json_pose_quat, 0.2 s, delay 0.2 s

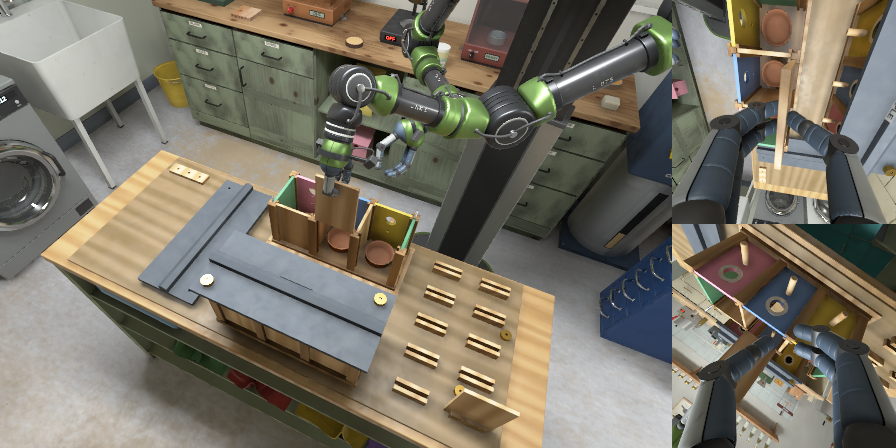R 344 -239 235, 69 -17 -71, -42 70 -58, 22, tips 0 -20 145, 12 19 147, -12 19 146. L 560 -257 325, -11 -2 -99, 98 17 -11, 3, tips 0 10 145, 12 -10 146, -12 -10 146. Base. Camera 1060 54 936, -53 -33 -78, -56 82 4
{"right": {"position": [0.344, -0.239, 0.235], "rotation": [0.317, -0.320, 0.866, -0.216], "gripper": 0.022, "thumb": [0.000, -0.020, 0.145], "index": [0.012, 0.019, 0.147], "middle": [-0.012, 0.019, 0.146]}, "left": {"position": [0.560, -0.257, 0.325], "rotation": [0.035, -0.644, -0.763, 0.043], "gripper": 0.003, "thumb": [0.000, 0.010, 0.145], "index": [0.012, -0.010, 0.146], "middle": [-0.012, -0.010, 0.146]}, "base": [0.000, 0.000, 0.000]}

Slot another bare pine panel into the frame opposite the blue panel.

{"right": {"gripper": 0.021, "index": [0.012, 0.018, 0.146]}, "left": {"position": [0.559, -0.257, 0.319], "gripper": 0.000, "thumb": [0.000, -0.004, 0.138], "index": [0.012, 0.001, 0.141], "middle": [-0.012, 0.003, 0.141]}}
